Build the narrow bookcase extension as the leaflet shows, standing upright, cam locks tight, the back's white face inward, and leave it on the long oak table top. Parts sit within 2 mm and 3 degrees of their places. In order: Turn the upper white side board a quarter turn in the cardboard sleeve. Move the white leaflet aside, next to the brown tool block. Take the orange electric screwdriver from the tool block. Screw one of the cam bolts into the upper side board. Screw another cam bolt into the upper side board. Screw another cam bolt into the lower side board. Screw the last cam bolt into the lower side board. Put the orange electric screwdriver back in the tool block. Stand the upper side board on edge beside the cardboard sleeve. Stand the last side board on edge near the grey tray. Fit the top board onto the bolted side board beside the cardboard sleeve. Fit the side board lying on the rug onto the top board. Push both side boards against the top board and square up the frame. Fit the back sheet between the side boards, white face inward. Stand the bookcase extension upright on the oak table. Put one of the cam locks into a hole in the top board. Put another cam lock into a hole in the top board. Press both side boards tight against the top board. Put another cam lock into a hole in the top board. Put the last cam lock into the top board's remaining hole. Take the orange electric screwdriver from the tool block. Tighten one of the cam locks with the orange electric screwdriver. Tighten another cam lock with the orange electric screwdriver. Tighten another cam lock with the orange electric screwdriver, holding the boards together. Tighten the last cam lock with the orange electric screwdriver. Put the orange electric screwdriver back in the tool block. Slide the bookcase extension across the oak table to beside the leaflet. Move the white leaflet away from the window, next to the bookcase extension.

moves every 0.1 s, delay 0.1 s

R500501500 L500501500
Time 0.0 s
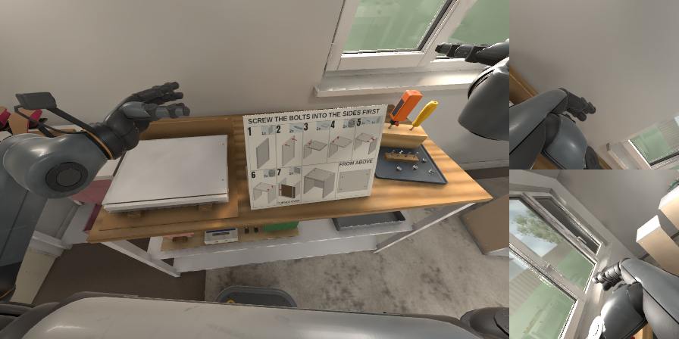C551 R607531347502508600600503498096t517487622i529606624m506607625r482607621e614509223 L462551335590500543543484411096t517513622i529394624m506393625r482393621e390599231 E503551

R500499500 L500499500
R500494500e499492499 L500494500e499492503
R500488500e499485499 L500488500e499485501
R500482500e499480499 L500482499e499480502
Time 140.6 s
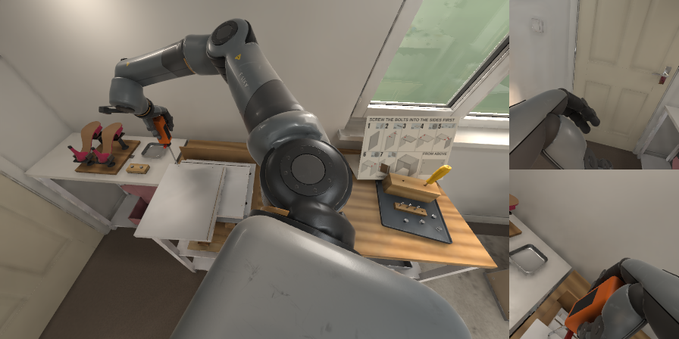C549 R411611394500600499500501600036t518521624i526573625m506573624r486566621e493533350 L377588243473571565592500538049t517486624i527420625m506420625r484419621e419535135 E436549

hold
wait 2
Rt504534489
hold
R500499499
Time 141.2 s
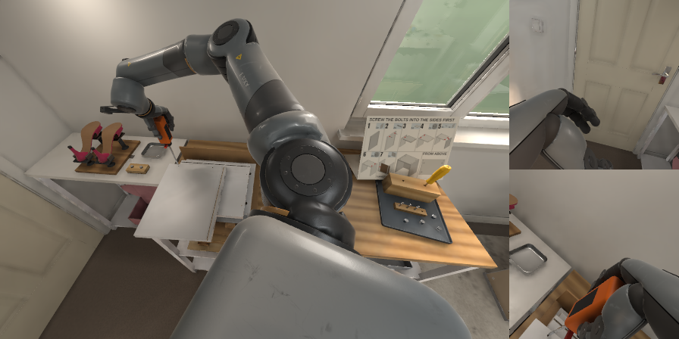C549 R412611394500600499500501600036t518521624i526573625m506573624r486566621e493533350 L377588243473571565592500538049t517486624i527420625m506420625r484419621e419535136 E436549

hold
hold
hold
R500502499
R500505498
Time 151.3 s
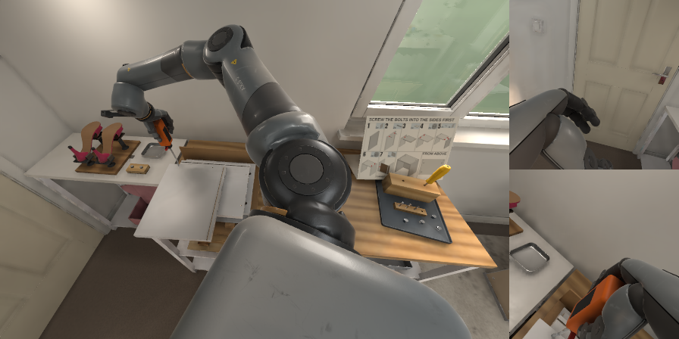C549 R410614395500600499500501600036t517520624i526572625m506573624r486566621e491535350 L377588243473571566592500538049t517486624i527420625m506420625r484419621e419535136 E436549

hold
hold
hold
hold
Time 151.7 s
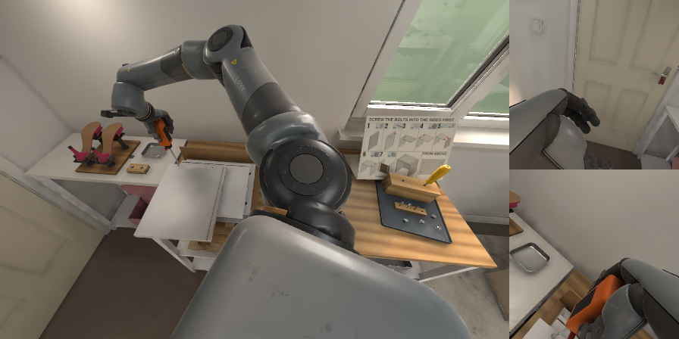C549 R410614395500600499500501600036t517520624i526572625m506573624r486566621e491535350 L377588243473571566592500538049t517486624i527420625m506420625r484419621e418535136 E436549

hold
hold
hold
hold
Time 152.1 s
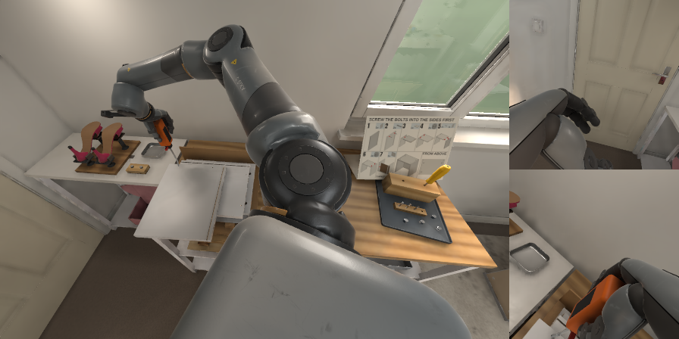C549 R410614395500600499500501600036t517520624i526572625m506573624r486566621e491535350 L377588243473571566592500538049t517486624i527420625m506420625r484419621e419535136 E436549

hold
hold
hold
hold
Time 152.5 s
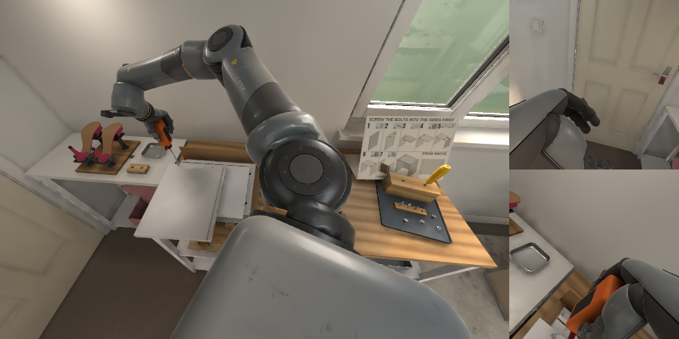C549 R410614395500600499500501600036t517520624i526572625m506573624r486566621e491535350 L377588243473571566592500538049t517486624i527420625m506420625r484419621e419535136 E436549

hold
Rt505535488m499490497
hold
hold
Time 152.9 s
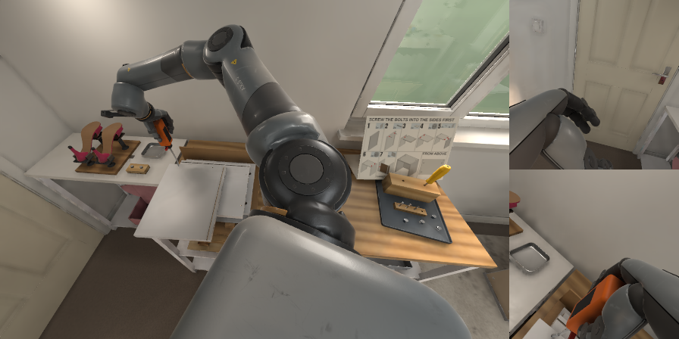C549 R410614395500600499500501600036t517521624i526572625m506573624r486566621e491535350 L377588243473571566592500538049t517486624i527420625m506420625r484419621e419535136 E436549

hold
hold
hold
hold
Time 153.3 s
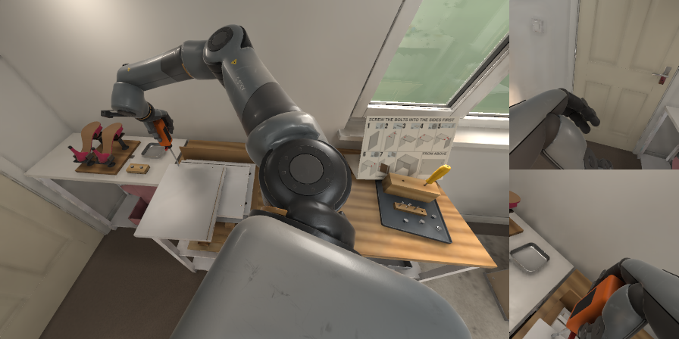C549 R410614395500600499500501600036t517521624i526572625m506573624r486566621e491535350 L377588243473571566592500538049t517486624i527420625m506420625r484419621e419535136 E436549

R499504500
R497503499
hold
R499503500
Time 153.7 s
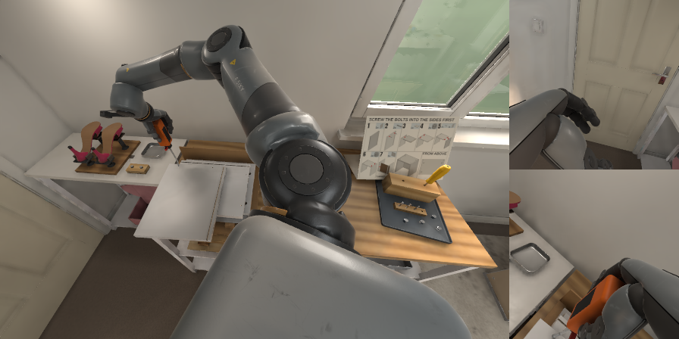C549 R409614394500600499500501600036t517521624i526572625m506573624r486566621e490535350 L377588243473571566592500538049t517486624i527420625m506420625r484419621e419535136 E436549

hold
hold
hold
hold
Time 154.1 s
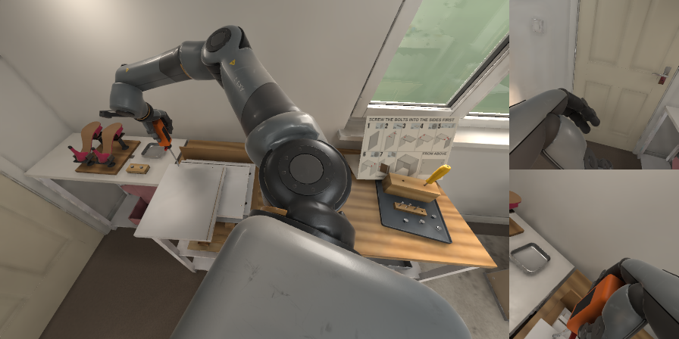C549 R409614394500600499500501600036t517521624i526572625m506573624r486566621e490535350 L377588243473571566592500538049t517486624i527420625m506420625r484419621e418535136 E436549

hold
hold
hold
hold
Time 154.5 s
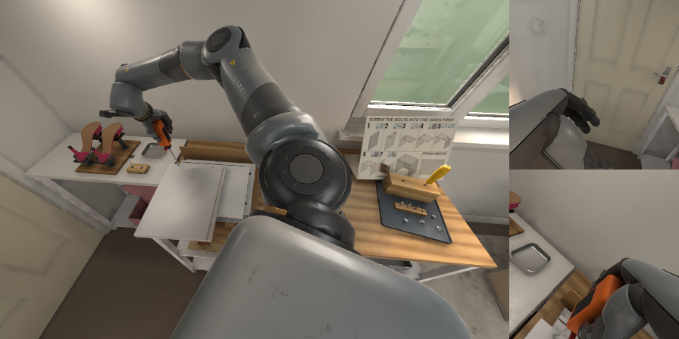C549 R409614394500600499500501600036t517521624i526572625m506573624r486566621e490535350 L377588243473571566592500538049t517486624i527420625m506420625r484419621e419535136 E436549

hold
hold
hold
hold
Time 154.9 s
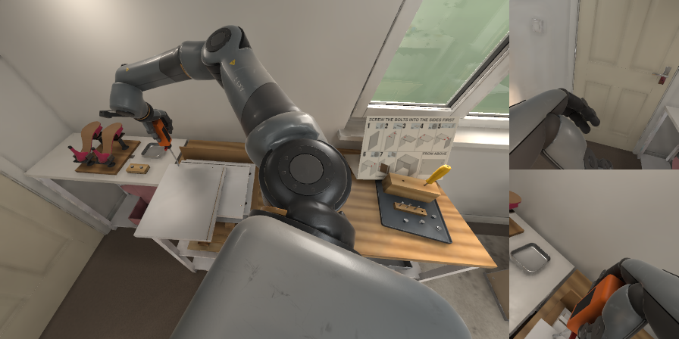C549 R409614394500600499500501600036t517521624i526572625m506573624r486566621e490535350 L377588243473571566592500538049t517486624i527420625m506420625r484419621e419535136 E436549

hold
hold
hold
hold
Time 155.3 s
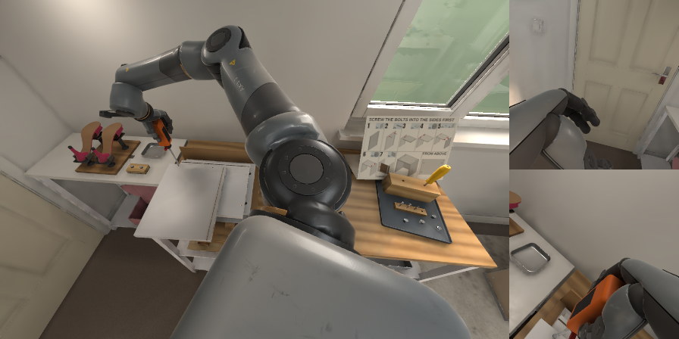C549 R409614394500600499500501600036t516521624i526572625m506573624r486566621e490535350 L377588243473571566592500538049t517486624i527420625m506420625r484419621e419535136 E436549

hold
R500500500
R500496500
R500493501
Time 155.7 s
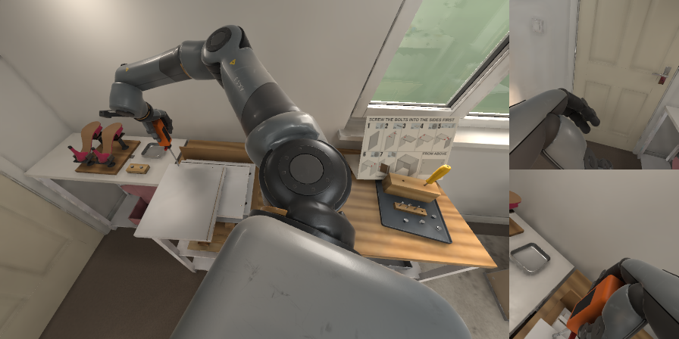C549 R409614394500600499500501600036t517521624i526572625m506573624r486566621e490535350 L377588243473571566592500538049t517486624i527420625m506420625r484419621e419535136 E436549

R500491500
hold
Rt507535488i498476492
R500499500
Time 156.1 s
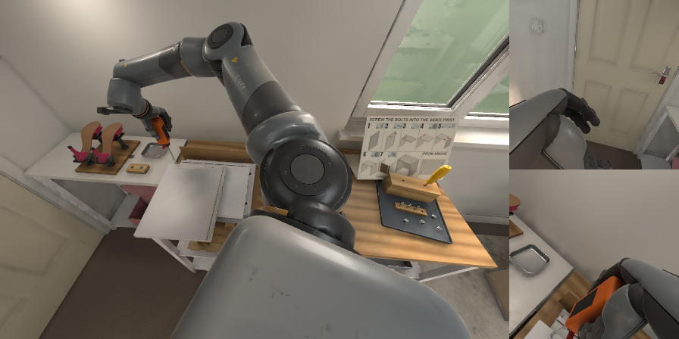C549 R409612394500600499500501600036t517521624i526572625m506573624r486566621e491534350 L377588243473571565592500538049t517486624i527420625m506420625r484419621e419535136 E436549

hold
Rt505535488m499491498
hold
R503499499500500501500
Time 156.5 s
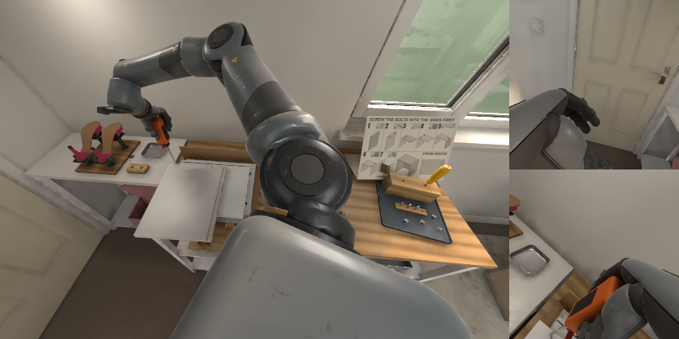C549 R409612394500600499500501600036t518520624i526573625m506573624r486566621e491534349 L377588243473571565592500538049t517486624i527420625m506420625r484419621e419535135 E436549

R506499498501500502500
R508500497502500503500
R509501496501500503500
R508500498
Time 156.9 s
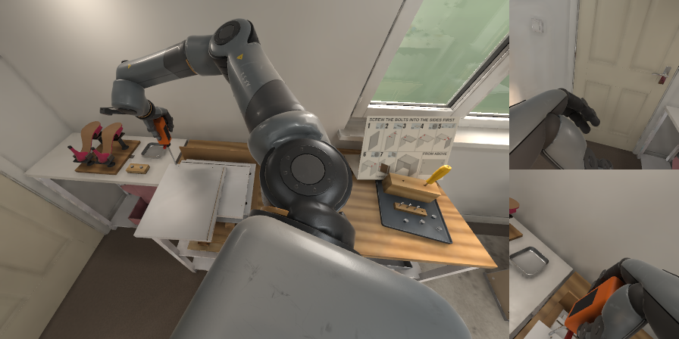C549 R411612394497600501500499600036t518521624i526573625m506573624r486566621e494533350 L377588243473571565592500538049t517486624i527420625m506420625r484419621e419535136 E436549

hold
R500500499
hold
hold
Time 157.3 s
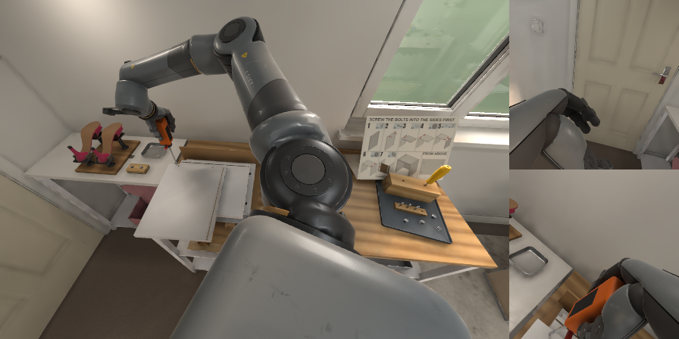C549 R413612393496600500500500600036t518521624i526573625m506573624r486566621e496532351 L377588243473571565592500538049t517486624i527420625m506420625r484419621e419535136 E436549

hold
R503501501
R505502501
R504504501
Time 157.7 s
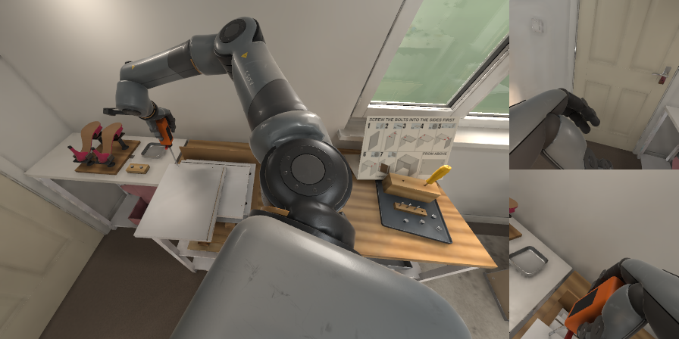C549 R413612394496600500500500600036t518521624i526573625m506573624r486566621e496532351 L377588243473571565592500538049t517486624i527420625m506420625r484419621e419535136 E436549

R501505500
R500503500501500500500
hold
Rt504535488m499490497
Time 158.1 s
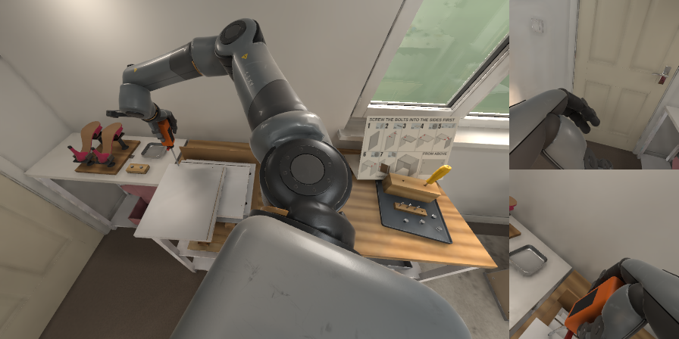C549 R414614394496600501500499600036t518521624i526573625m506573624r486566621e497533351 L377588243473571565592500538049t517486624i527420625m506420625r484419621e419535135 E436549

hold
hold
R499500499
R498500498
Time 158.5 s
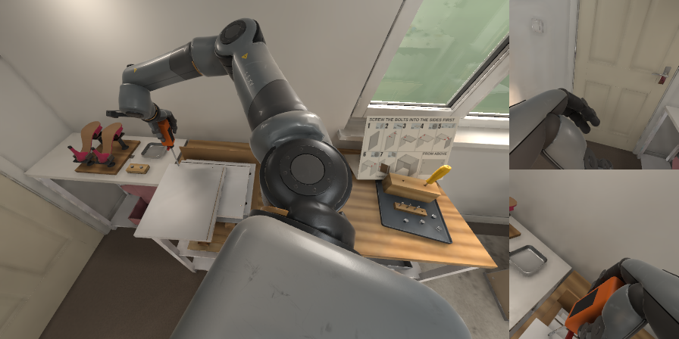C549 R414614394496600501500499600036t517521624i526572625m506573624r486566621e496533351 L377588243473571565592500538049t517486624i527420625m506420625r484419621e419535136 E436549

hold
hold
hold
R501500500
R501501500
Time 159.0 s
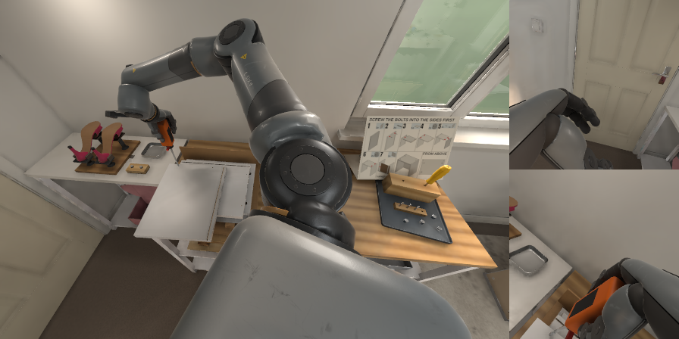C549 R413614393496600501500499600036t517521624i526572625m506573624r486566621e496533351 L377588243473571565592500538049t517486624i527420625m506420625r484419621e419535136 E436549

hold
R500500499
hold
hold
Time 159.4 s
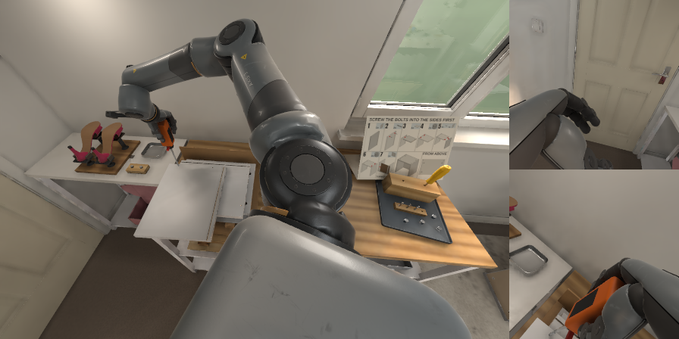C549 R413614393496600501500499600036t517521624i526572625m506573624r486566621e496533351 L377588243473571565592500538049t517486624i527420625m506420625r484419621e419535136 E436549

hold
R500502500
R500503500
R501504499
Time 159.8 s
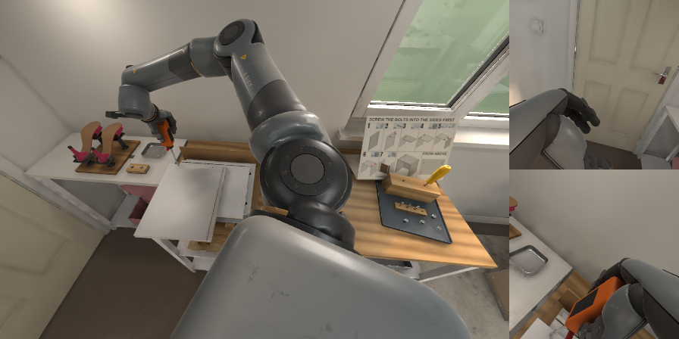C549 R413614394496600501500499600036t517521624i526572625m506573624r486566621e496533351 L377588243473571565592500538049t517486624i527420625m506420625r484419621e419535136 E436549

hold
R500504500
R500504501
hold
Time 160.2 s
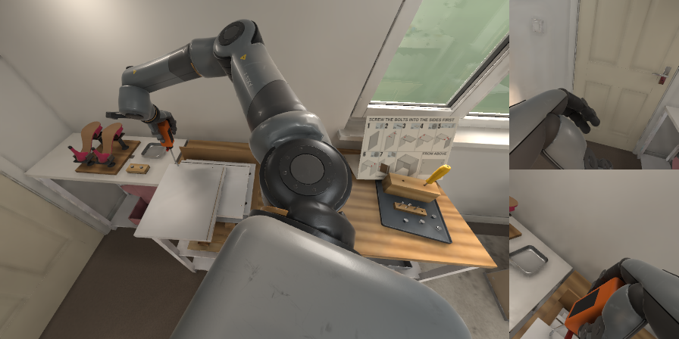C549 R413614393496600501500499600036t516521624i526572625m506573624r486566621e496533351 L377588243473571566592500538049t517486624i527420625m506420625r484419621e419535136 E436549

hold
hold
hold
hold
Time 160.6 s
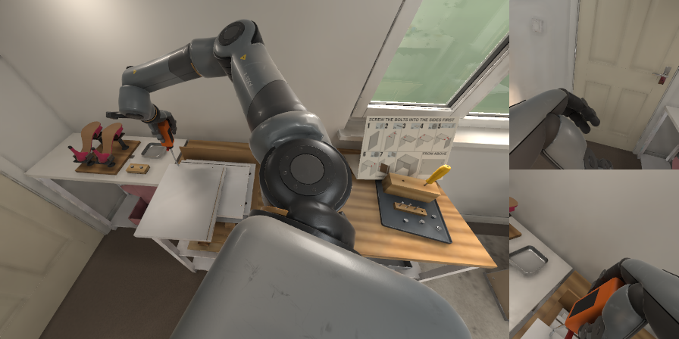C549 R413614394496600502500498600036t516521624i526572625m506573624r486566621e496533351 L377588243473571566592500538049t517486624i527420625m506420625r484419621e418535136 E436549

hold
R500504500499500500500
hold
R501504500
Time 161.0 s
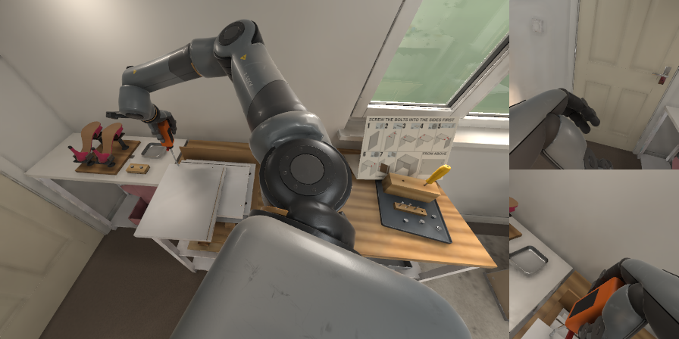C549 R413614394495600501500499600036t516521624i526572625m506573624r486566621e496533351 L377588243473571566592500538049t517486624i527420625m506420625r484419621e419535136 E436549

hold
hold
R500504500
Rt508535488i498477493m499489497
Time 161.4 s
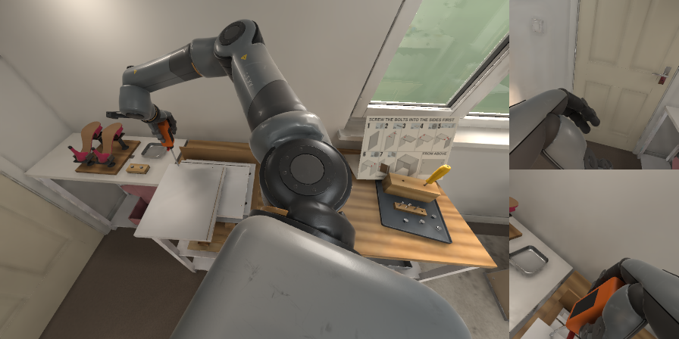C549 R413614394495600501500499600036t515521623i526572625m506574624r486566621e496533351 L377588243473571566592500538049t517486624i527420625m506420625r484419621e418535136 E436549

hold
hold
hold
hold
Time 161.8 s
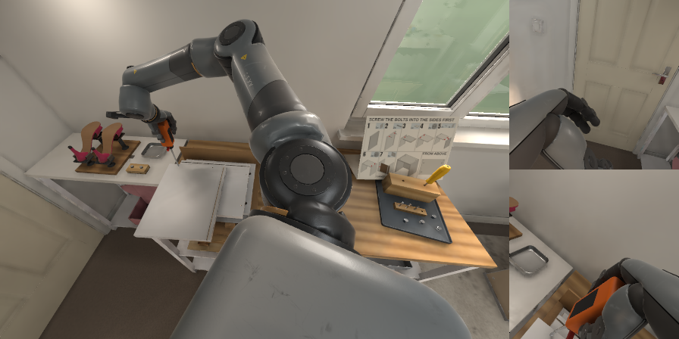C549 R413614394495600501500499600036t516521624i526572625m506574624r486566621e496533351 L377588243473571566592500538049t517486624i527420625m506420625r484419621e419535136 E436549

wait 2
R501504500
hold
R501504500
R501504500
hold
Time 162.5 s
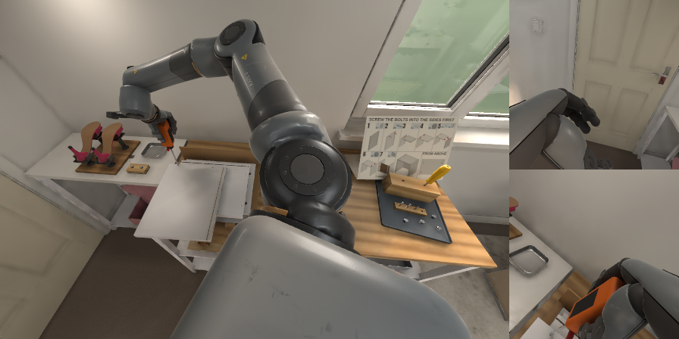C549 R413614393495600501500499600036t516521624i526572625m506574624r486566621e496533352 L377588243473571566592500538049t517486624i527420625m506420625r484419621e418535136 E436549

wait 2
R500507500
R500510500
R501511500
R501513500t508535488m499490497
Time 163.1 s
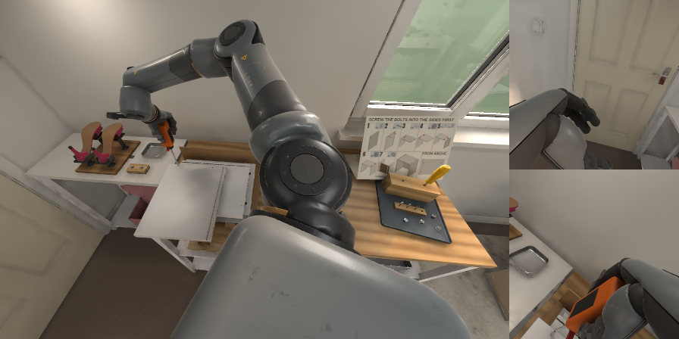C549 R413615394495600501500498600036t516521624i526572625m506574624r486566621e496533352 L377588243473571566592500538049t517486624i527420625m506420625r484419621e418535136 E436549

R501514501
hold
R501515502
Rt504536488i498478494
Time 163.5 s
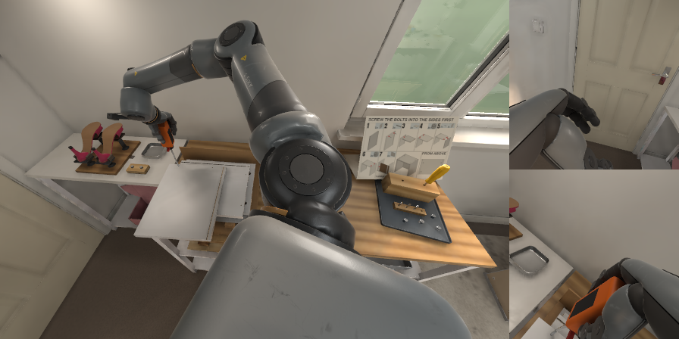C549 R413615394494600502500498600036t516521624i526572624m506574624r486566621e495533352 L377588243473570566592500538049t517486624i527420625m506420625r484419621e418535137 E436549

R501515501
R501515501
R501515501
R502515502
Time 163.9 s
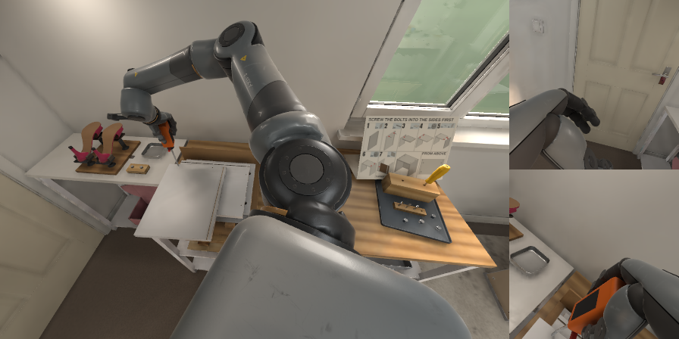C549 R412615394494600502499498600036t511522623i526572624m506575624r486566621e495534352 L377588243473570566592500538049t517486624i527420625m506420625r484419621e418535137 E436549

R502515502
R502515501
R502516501
hold
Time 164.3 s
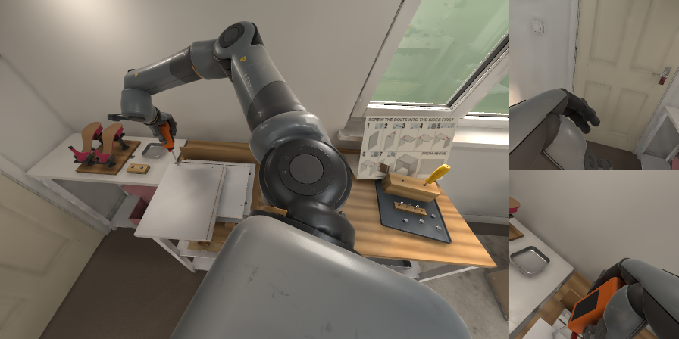C549 R412616394494600502499498600035t511522623i526572624m506576624r486566621e495534352 L377588243473570566592500538049t517486624i527420625m506420625r484419621e418535137 E436549

hold
R502516502
hold
R502516501
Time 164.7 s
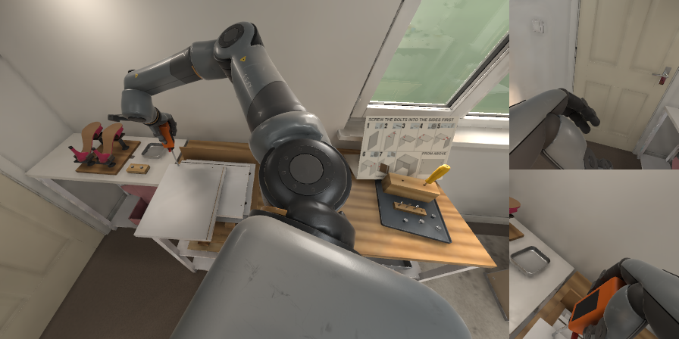C549 R412616394494600502499498600035t510522623i526572624m506576624r486566621e495534352 L377588243473570566592500538049t517486624i527420625m506420625r484419621e418535137 E436549

hold
hold
R503516502
hold
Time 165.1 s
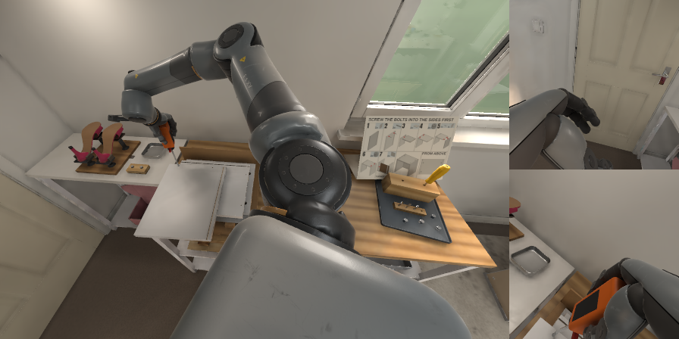C549 R412616394494600502499498600035t510522623i526572624m506576624r486566621e495534352 L377588243473570566592500538049t517486624i527420625m506420625r484419621e418535137 E436549

R503516501
R502516501
R502517502
hold
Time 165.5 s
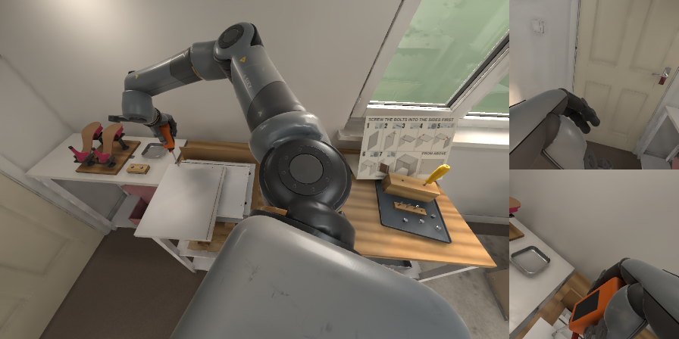C549 R412617394494600502499498600035t509522623i526572624m506576624r486567621e495534352 L377588243473570566592500538049t517486624i527420625m506420625r484419621e418535137 E436549

hold
Rt512534489m500486497
R502515501
R502509501
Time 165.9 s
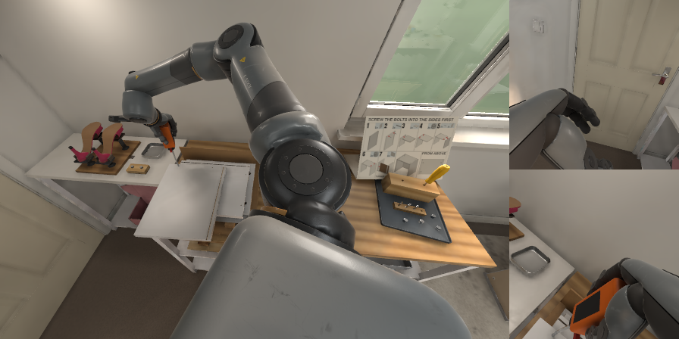C549 R412617394494600502498497600035t506523622i526571624m506577624r486567621e495534352 L377588243473570566592500538049t517486624i527420625m506420625r484419621e418535137 E436549

R502501501
R501492501
R501483500
R501481499
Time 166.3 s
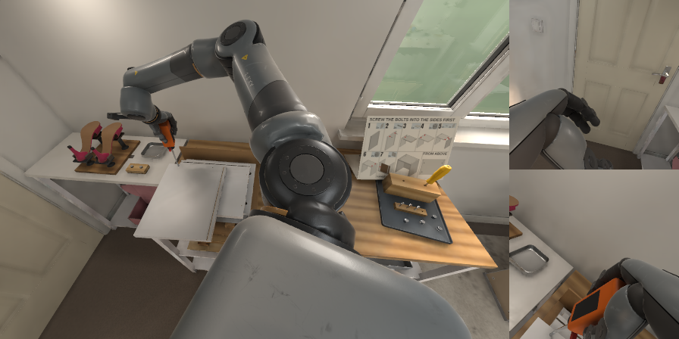C549 R414614393496600501500499600036t510522623i526572625m506576625r486566621e497533351 L377588243473571565592500538049t517486624i527420625m506420625r484419621e419535135 E436549

R501483498t507535488m500488497
R500491498
Rt506534488
R500501501
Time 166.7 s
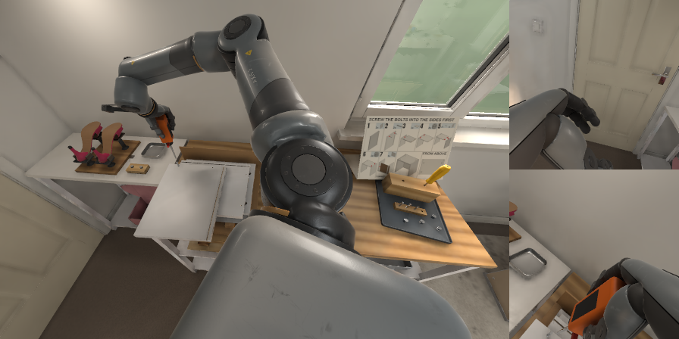C549 R413609393495600501500499600036t510522623i526572625m506576625r486566621e498531351 L377588243473571566592500538049t517486624i527420625m506420625r484419621e419535136 E436549

hold
hold
Rt506534489
R502495500
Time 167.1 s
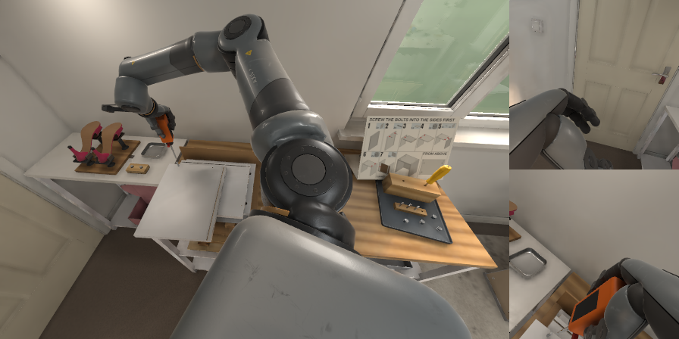C549 R414609393496600501500499600035t509522623i526572625m506576625r486567621e498531351 L377588243473571565592500538049t517486624i527420625m506420625r484419621e419535135 E436549

R505487501500501499500
R509475501500502499500
R513465502501503499500
R522462504501504498500
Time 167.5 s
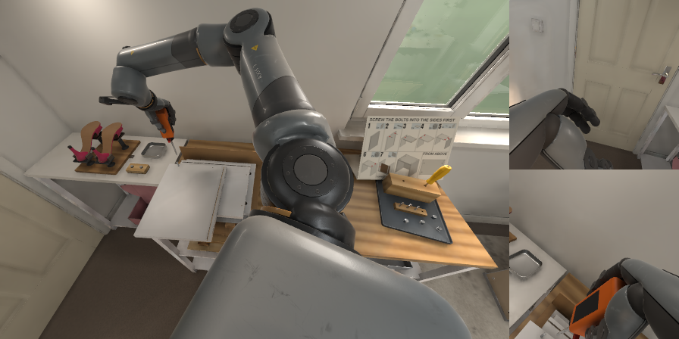C549 R416602394496600501502499600035t507522622i526571625m506576625r486567621e501529351 L377588243473571565592500538049t517486624i527420625m506420625r484419621e419535135 E436549

R533466505500506498500
R543476507500508499500
R550489509500508499500t507533489
R554499509500509499500
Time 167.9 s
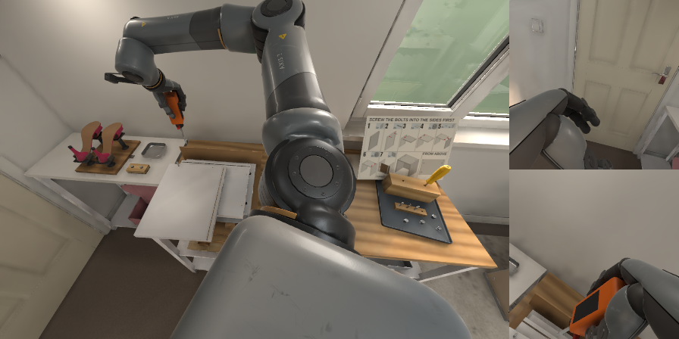C549 R432589396498600502512498599035t507522622i526571625m506576625r486567621e513525352 L377588243473571566593500538049t517486624i527420625m506420625r484419621e419535136 E436549

R554503509500510500500
R553503508499509500500
R553502508499509499500
R552502508500509499500
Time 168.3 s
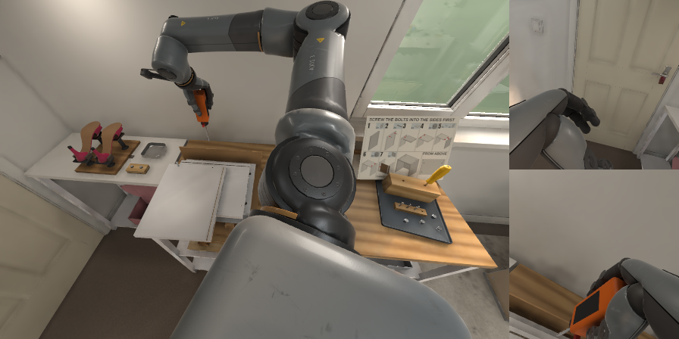C549 R455590400499600501525499597035t505523622i526571625m506577625r486568621e532526350 L377588243473571565593500538049t517486624i527420625m506420625r484419621e419535135 E436549

R552502508500509500500 L500501499
R553502508500509500500
R553502508500510499500
R553502508500510499500e533514484
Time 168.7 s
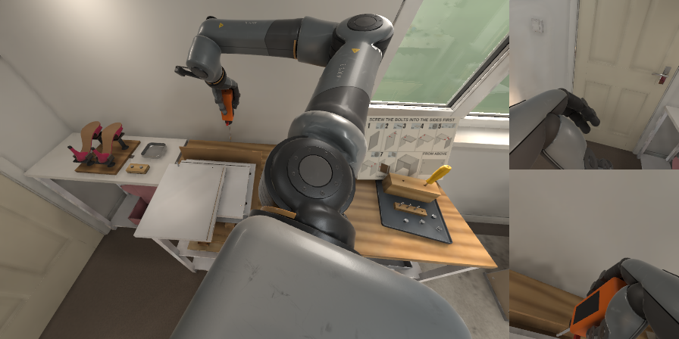C549 R478590404499600502538499592035t505523622i526571625m506577625r486568621e549530345 L377588243473571566593500538049t517486624i527420625m506420625r484419621e419535135 E436549

R553502508500509500500e532515482
R552502508500509500500e530512480
R554502509500509499500
R553502509500509500500
